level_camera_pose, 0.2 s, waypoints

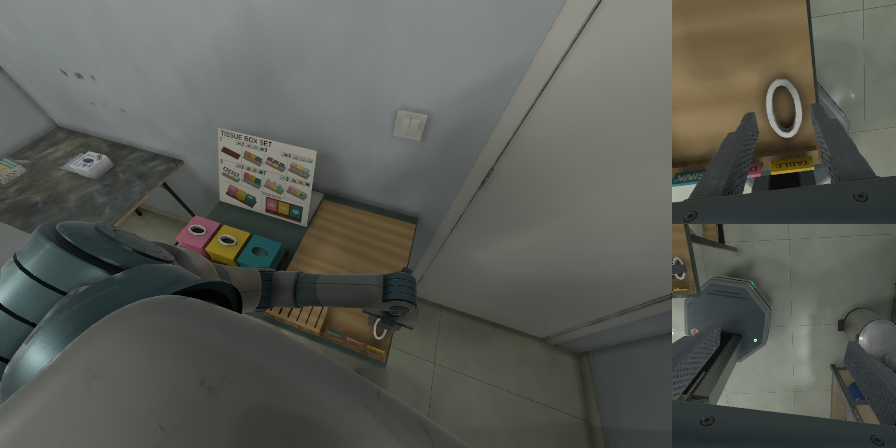R 435 287 12, 0 100 0, 86 0 -52, 128. L 134 781 200, 0 100 0, 94 0 -34, 55. Base. Camera 837, 0 81 59, 100 0 0
R609572253500600500586500448128 L533695300500600500594500466055 B500500500

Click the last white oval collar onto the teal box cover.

L533697300
